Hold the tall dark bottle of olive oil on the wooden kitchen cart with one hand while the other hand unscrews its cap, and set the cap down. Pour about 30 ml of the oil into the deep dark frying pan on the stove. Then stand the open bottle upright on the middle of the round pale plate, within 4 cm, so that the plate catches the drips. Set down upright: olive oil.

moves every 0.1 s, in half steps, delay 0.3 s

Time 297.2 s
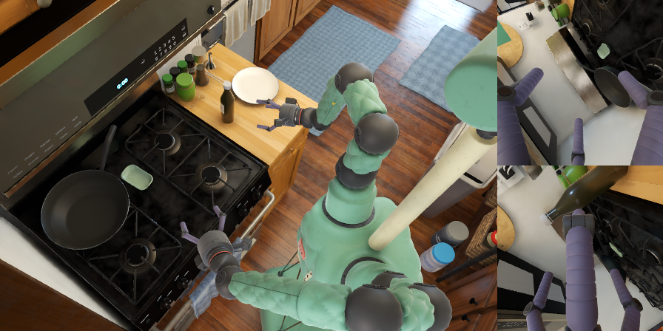C561 R517821493411528535529596498102e577721449 L474770361465552578524586454102e559685288

R459556530542498488500 L507494521472528532500
R464546523534498491500 L507494518474528530500
R469534517525498491500 L507494515476526527500
R479522510517500494500 L507494513482520521500
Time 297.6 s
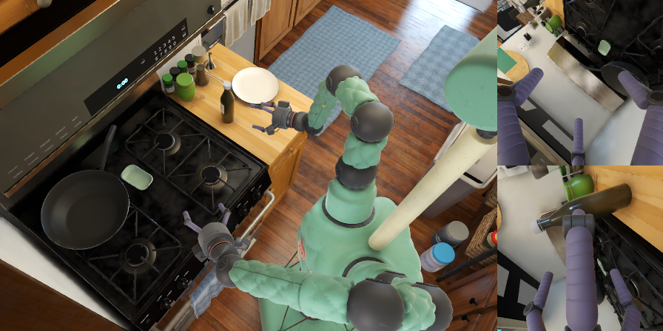C561 R513830499412525540535591520102e574729454 L474770364466556575504581441102e560684289

R490510504508500497500 L507494510488516516500
L506496506490510510500
hold
hold
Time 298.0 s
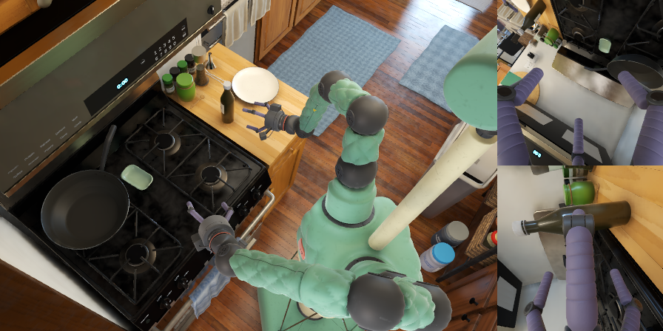C561 R507836502413523543539585535102e570738457 L475770368468561572483571432102e560683291

hold
hold
hold
hold
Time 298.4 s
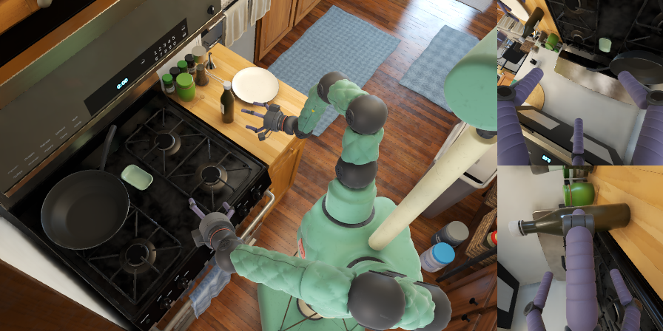C561 R506837503413523543540584536102e570739457 L475769369468563571477567430102e560683292

R503494497 L504494499
R504492496 L506494497
hold
R504494499
hold
L503496497
hold
